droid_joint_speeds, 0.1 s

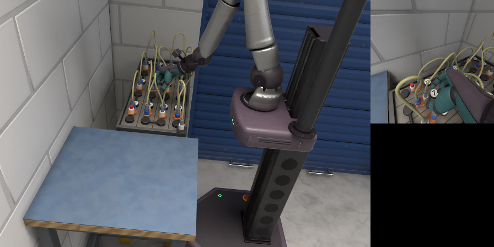R joints 34 25 3 136 -32 -30 63, 454 -127 114, 41 41 -82, 67 -74 -3, 15, tips 15 26 124, 15 68 125, 7 43 72, -10 40 66, -21 39 59. Torso joints 717. Base. Camera 344 962 792, -2 -79 -61, -100 -5 9

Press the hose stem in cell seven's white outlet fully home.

[0.46, -0.60, 0.32, 0.08, -1.08, 0.31, 1.05, 0.85, 0.000, 0.000, 0.000, 0.000, 0.000, 0.000, 0.000, 0.000, 0.000, 0.000, 0.000, 0.000, 0.000, 0.000, 0.000, 0.000, 0.000, 0.000, 0.00]
